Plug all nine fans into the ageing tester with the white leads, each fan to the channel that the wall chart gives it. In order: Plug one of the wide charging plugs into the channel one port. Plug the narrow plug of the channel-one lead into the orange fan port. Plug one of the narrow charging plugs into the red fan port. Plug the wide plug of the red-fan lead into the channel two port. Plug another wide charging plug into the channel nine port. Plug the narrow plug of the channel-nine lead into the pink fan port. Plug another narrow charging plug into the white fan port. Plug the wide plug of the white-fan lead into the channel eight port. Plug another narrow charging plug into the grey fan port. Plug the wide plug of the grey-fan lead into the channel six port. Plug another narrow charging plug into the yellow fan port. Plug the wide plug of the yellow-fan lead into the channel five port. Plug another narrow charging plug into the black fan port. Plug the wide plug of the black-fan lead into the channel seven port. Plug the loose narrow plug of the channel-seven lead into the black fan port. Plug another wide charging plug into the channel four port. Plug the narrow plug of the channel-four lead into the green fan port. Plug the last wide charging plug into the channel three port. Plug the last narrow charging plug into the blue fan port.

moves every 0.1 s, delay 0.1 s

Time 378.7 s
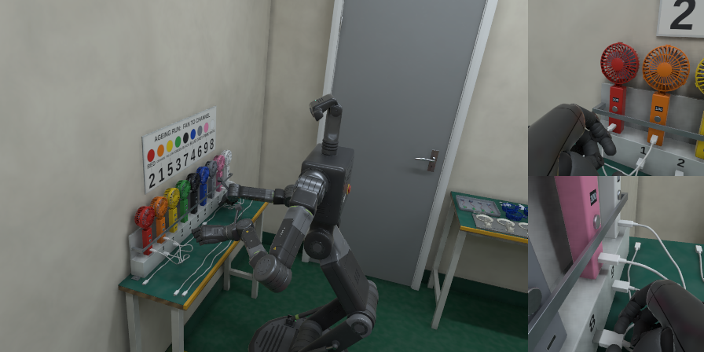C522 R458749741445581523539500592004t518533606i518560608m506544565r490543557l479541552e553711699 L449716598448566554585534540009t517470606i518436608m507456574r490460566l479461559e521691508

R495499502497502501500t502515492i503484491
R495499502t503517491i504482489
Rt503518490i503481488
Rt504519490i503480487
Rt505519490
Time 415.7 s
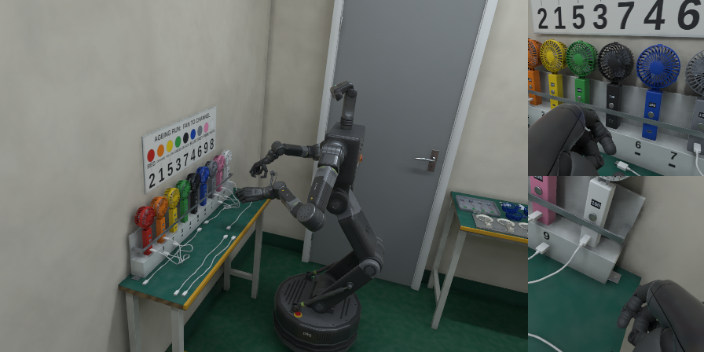C522 R508729791497596472406507532015t517526606i517568608m506543574r490540566l479539559e602694831 L486716694447567552584534542009t517470607i518435608m507456574r490460566l479461559e563692606

B500552501
B500556501
B500559502
B500562502
B500564502
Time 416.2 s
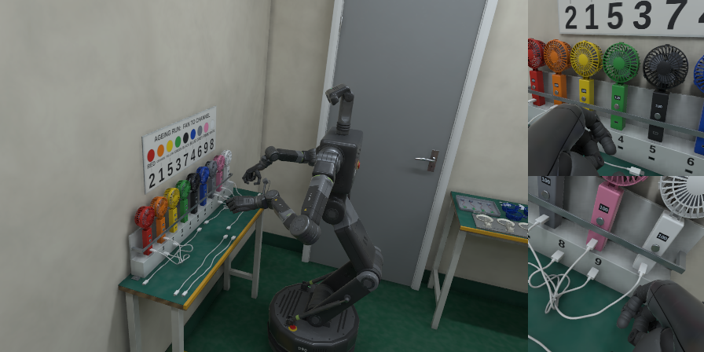C522 R498729763497596472405507532015t517526606i517568608m506543574r490540566l479539559e592694804 L476716666447567552584534542009t517470607i518435608m507456574r490460566l479461559e554692579

B500564501
B500564501
B500563502
B500561502
B500558501
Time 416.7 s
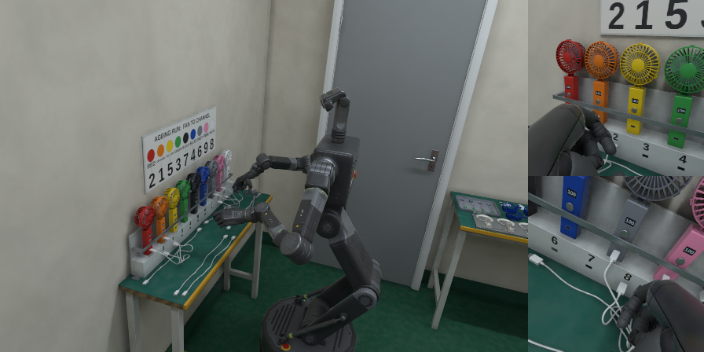C522 R486729729498596472405507531015t517526606i517568608m506543574r490540566l479539559e580694771 L465716632446567552584534543009t517470607i518435608m507456574r490460566l479461559e543692546

B500553501
B500549502
B500544501
B500539501
B500532501
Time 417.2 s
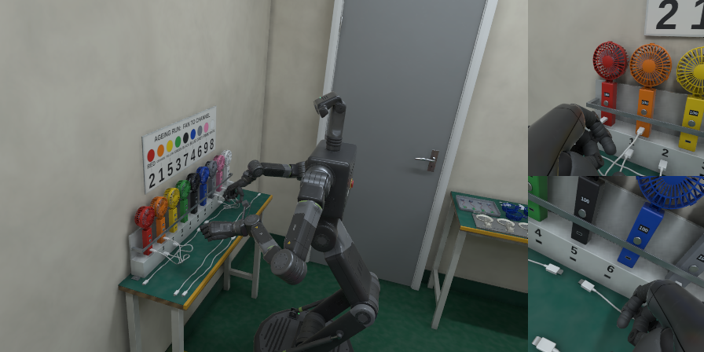C522 R476729702498596472405507531015t517526606i517568608m506543574r490540566l479539559e570694744 L456716604446567552584534543009t517470607i518435608m507456574r490460566l479461559e535692518

B500525501
B500517500
B500510500
hold
hold
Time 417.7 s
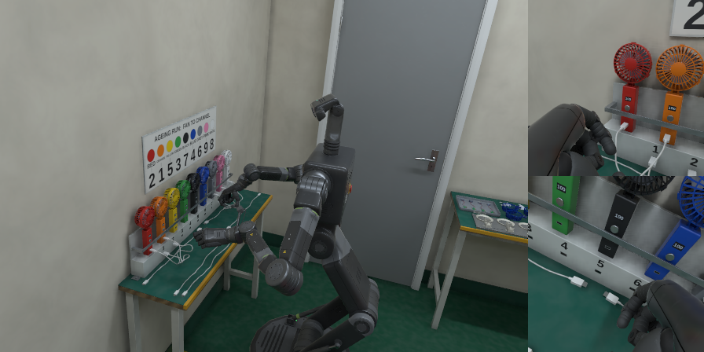C522 R472729690498596472405507530015t517526606i517568608m506543574r490540566l479539559e566694733 L452716592446567552584534543009t517470607i518435608m507456574r490460566l479461559e531692507

hold
hold
hold
R496502502t499496500i499504500 L500499500
R491507506t498490501i499510500
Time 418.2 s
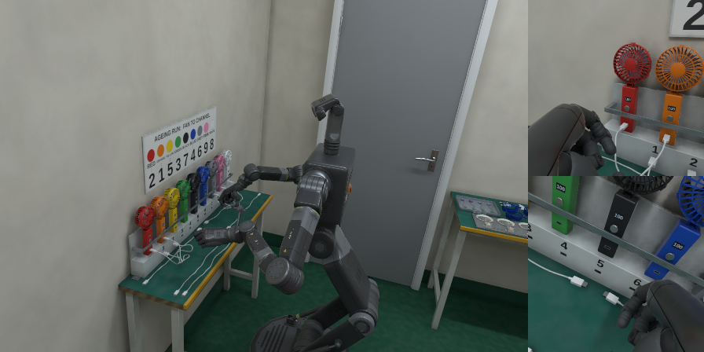C522 R472729690498596472405507530015t517526606i517568608m506543574r490540566l479539559e566694732 L452716592446567552583534543009t517470607i518435608m507456574r490460566l479461559e531692507

R483514511500501500500t497487508i498514508
R476519515t498485514i498517516
R472522517500501500500t499484515i499516515
R472521517500501500500t501482510i500516508
R478516513t502487504
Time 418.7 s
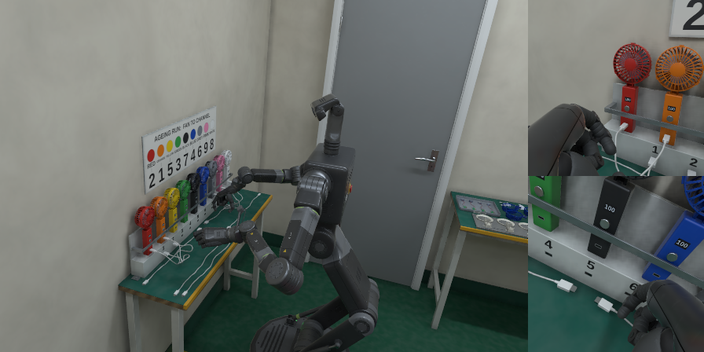C522 R463736696498596472405507531046t515506620i515591623m506543574r490540566l479539559e561695729 L452716593446567552583534543009t517470607i518435608m507456574r490460566l479461559e531692507

R486510508500501501500t500493501i500505500
R494504504t499497500
hold
hold
hold
